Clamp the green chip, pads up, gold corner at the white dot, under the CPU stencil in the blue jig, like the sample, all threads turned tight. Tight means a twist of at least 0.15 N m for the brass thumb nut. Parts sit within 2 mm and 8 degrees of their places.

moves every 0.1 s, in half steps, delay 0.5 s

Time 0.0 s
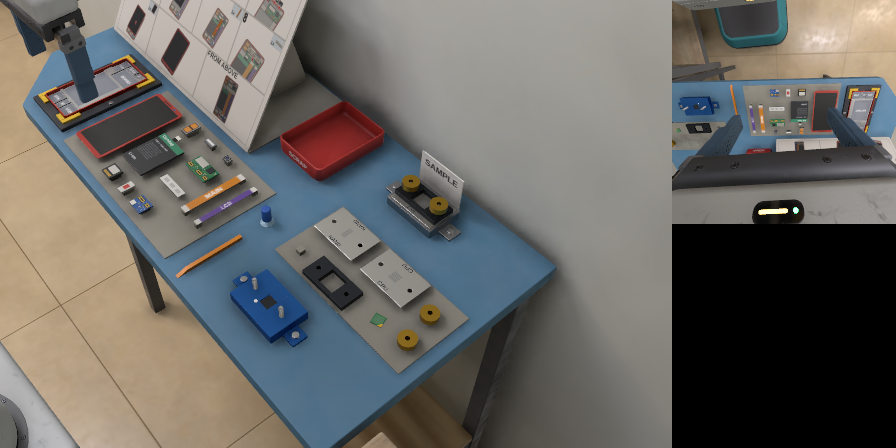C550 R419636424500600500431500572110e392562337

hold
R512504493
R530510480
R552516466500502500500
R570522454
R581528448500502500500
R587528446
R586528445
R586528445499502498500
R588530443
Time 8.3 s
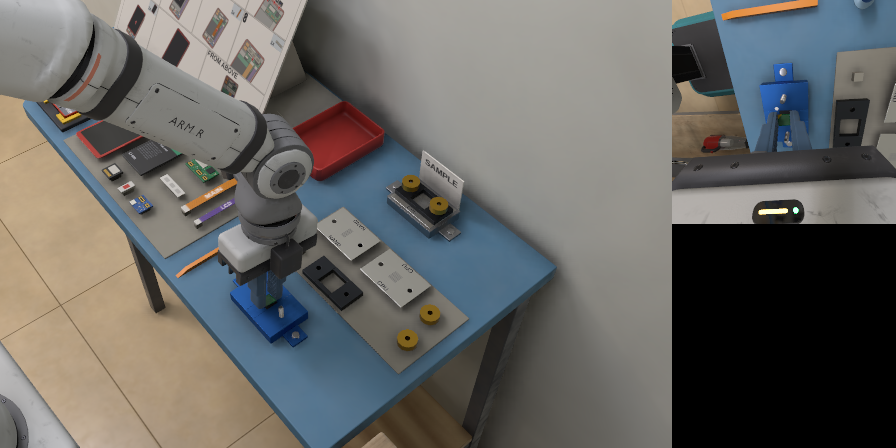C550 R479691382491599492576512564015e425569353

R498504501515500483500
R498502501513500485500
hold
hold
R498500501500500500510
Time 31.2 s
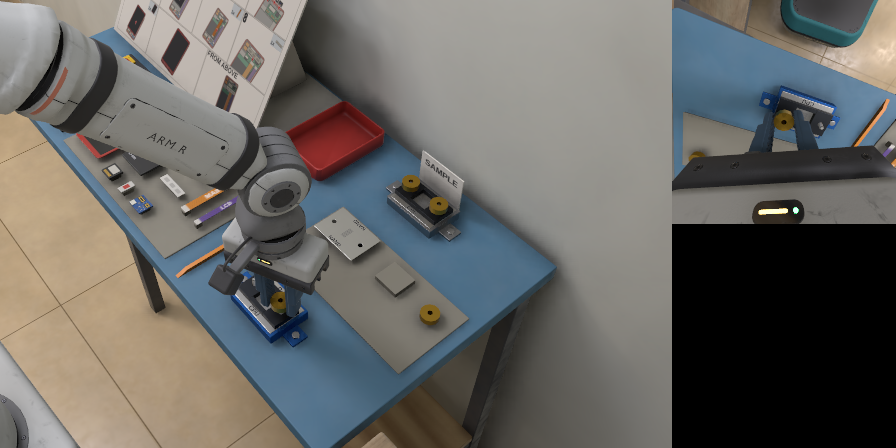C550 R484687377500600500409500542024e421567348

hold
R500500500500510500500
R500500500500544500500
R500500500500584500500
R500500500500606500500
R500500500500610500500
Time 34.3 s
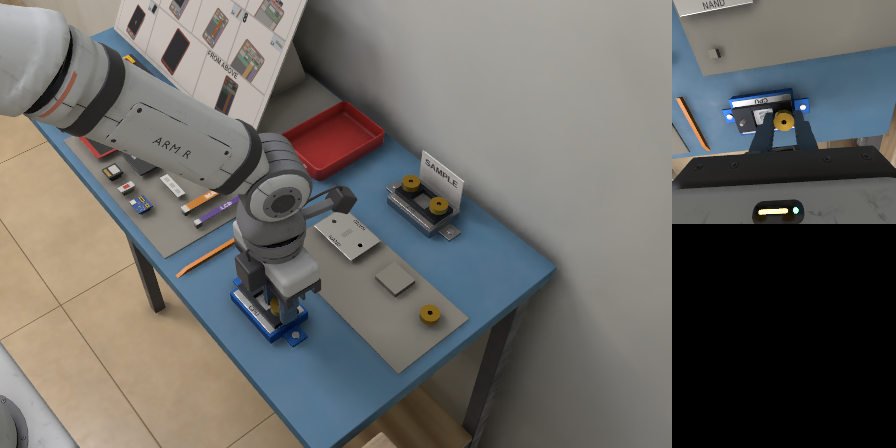C550 R484689377499600500561500421024e422567348

R500498500502386499500
R500498500500386500500
R500500500500388500500
R500500500501388502500
R500500500501386502500
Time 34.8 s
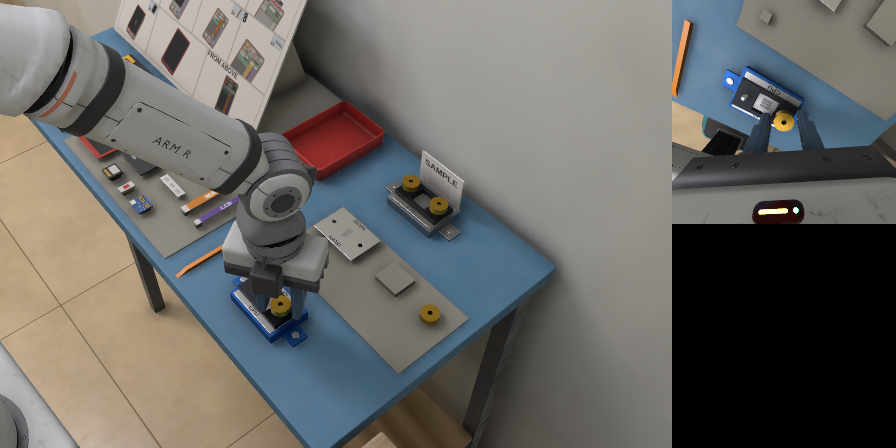C550 R484689377500600500600500496033e422567348

R500500500500386500500
R500500500502386499500
R500500500502388499500
R502500499500388500500
R500500500500386500500
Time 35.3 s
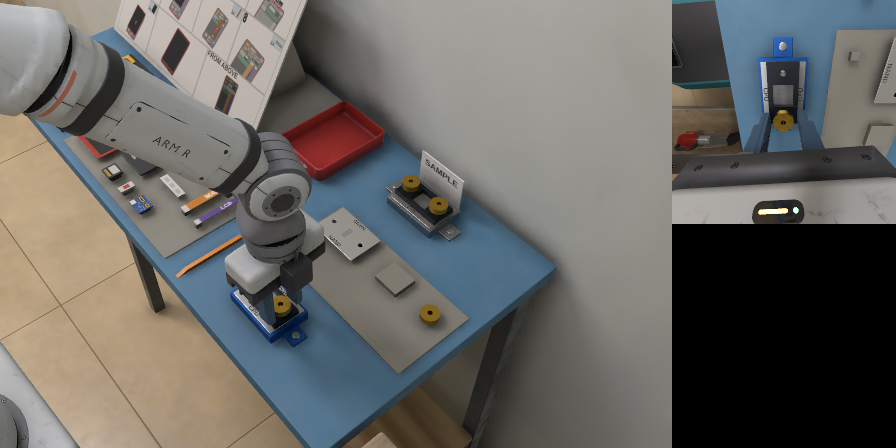C550 R484689377500600500554500584033e422567348

R500500500500386500500
R499498498500386500500
R500498500500386500500
R500500500502388499500
R500500500502388499500
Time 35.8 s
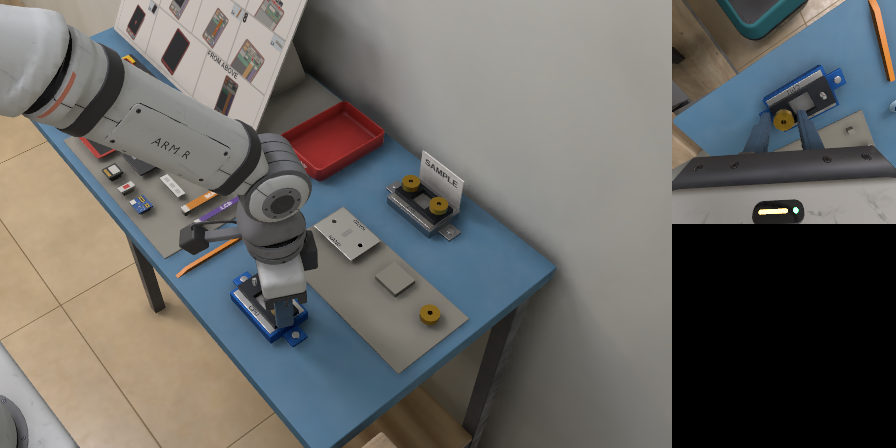C550 R484689377500600500465500594033e422567348

R500500500500386500500
R500500500500386500500
R500500500500386500500
R500500500502388499500
R500500500502388499500
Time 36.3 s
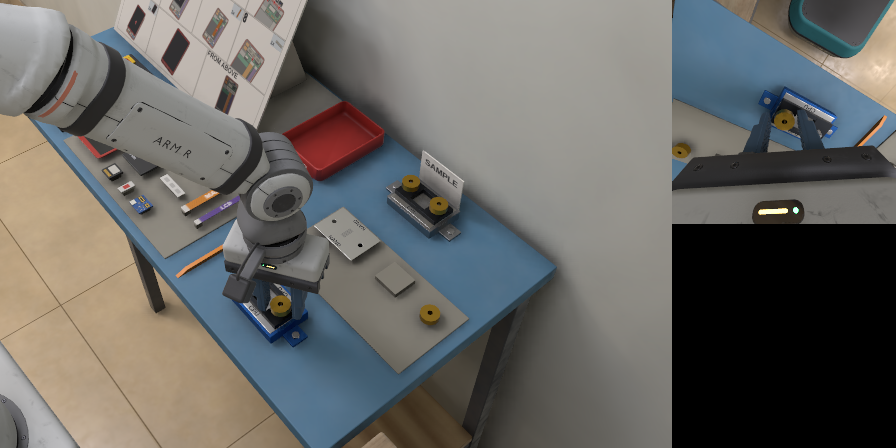C550 R484689377500600500402500517033e422567348

R500500500500386500500
R500498500500386500500
R500498500500394500500
R499500498502434499500
R500500500500474500500
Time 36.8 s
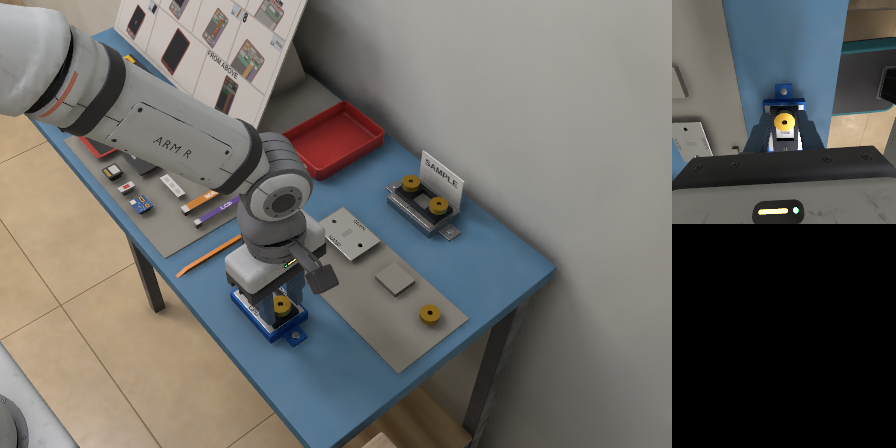C550 R484689377500600500435500424033e422567348

R500500500500496500500
hold
R500500500500502500487
R500500500500506500500
R500500500500518500500
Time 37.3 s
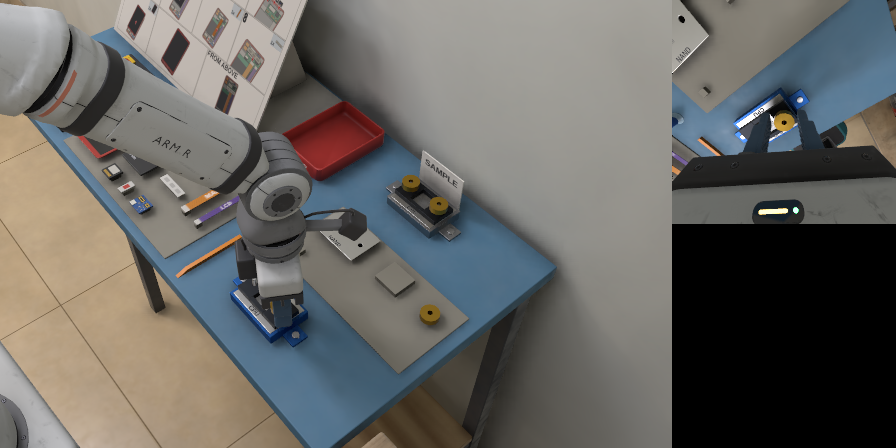C550 R484689377500600500521500402033e422567348

R499500498500554500500
R499500498500590500500
R499500498500610500494
R500500500500614500500
R498500501500614500500
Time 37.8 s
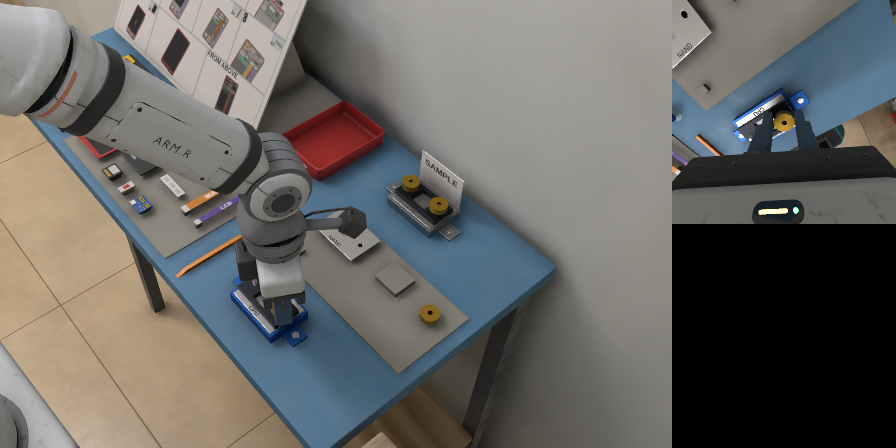C550 R484689377500600500520500402025e422567348

R498500501500612500500
R498500501500612500500
R498500501498614501500
R500500500500614503500
R501500502500614500500
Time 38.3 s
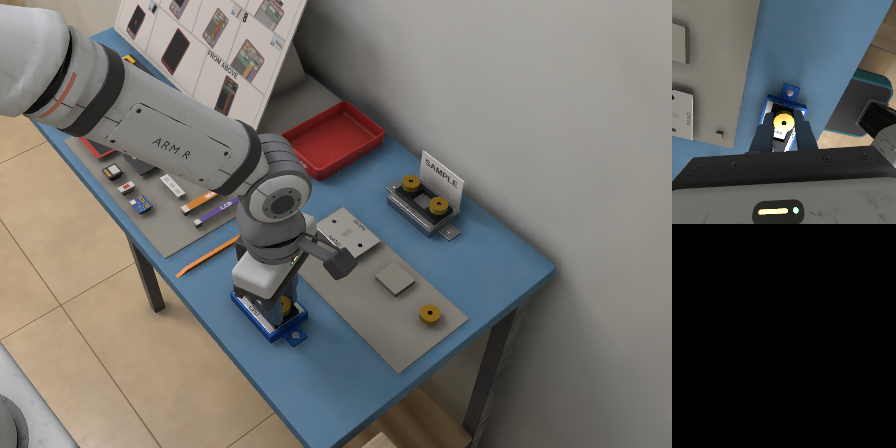C550 R484689377500600500437500422024e422567348

R501500502500614500500
R501500502500614500500
R501500502500614500500
R501500502500612500500
R501500502500612500500
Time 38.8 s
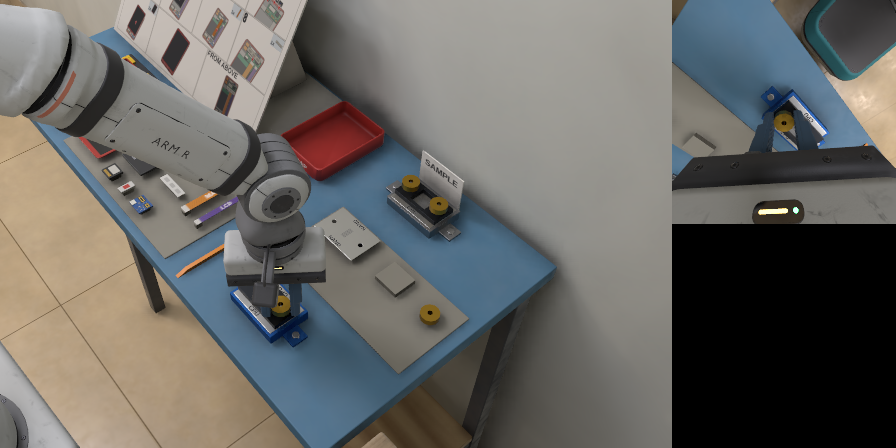C550 R484689377500600500400500504024e422567348

R503500500500614500500
R503500500500614500500
R503500500500614500500
R502500499500614500500
R502500499498614501500
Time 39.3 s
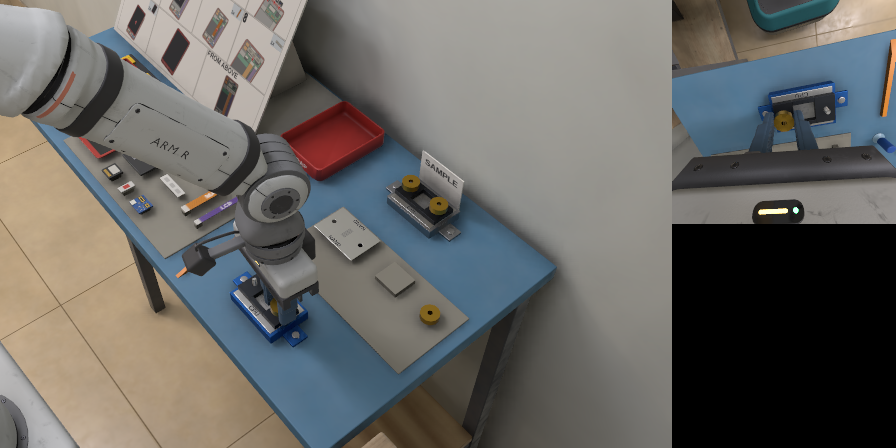C550 R484689377500600500452500588024e422567348

R502500499498614501500
R502500499500612500500
R502500499500612500500
R502500499498614501500
R500500497498614501500
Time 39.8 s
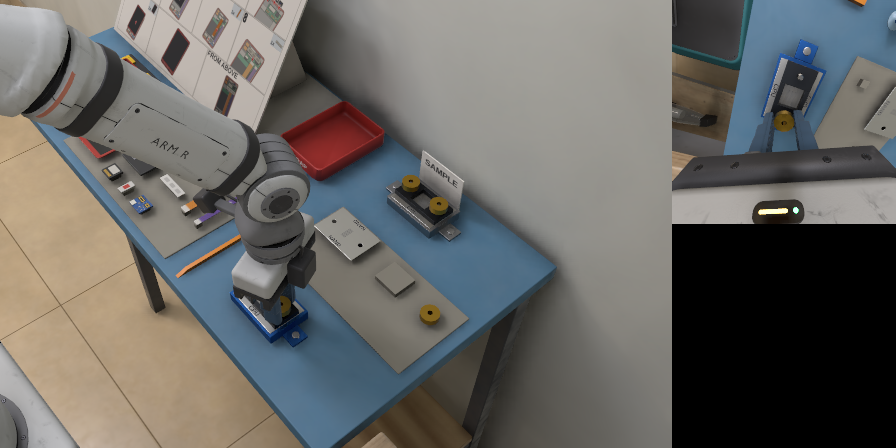C550 R484689377500600500552500586024e422567348

R500500497498614501500
R500500497500614500500
R499500498500606500500
R499500498498568501500
hold
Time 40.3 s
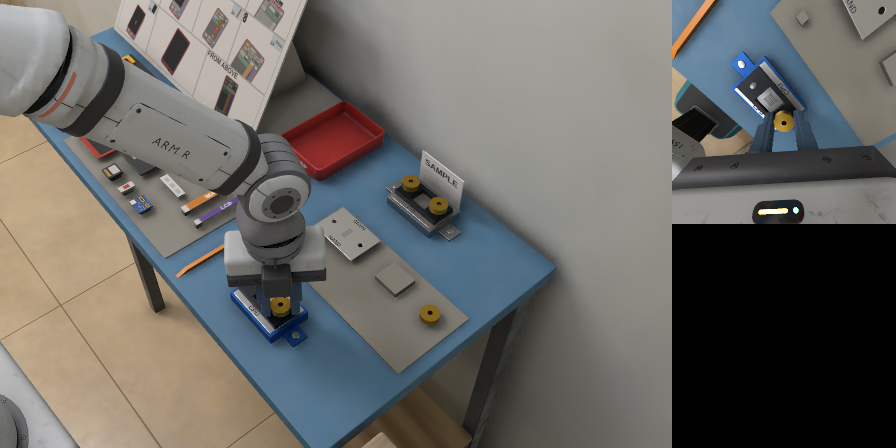C550 R484689377500600500600500499024e422567348

hold
R499500498500500500500
hold
R499500498500498500510
R499500498500494500509
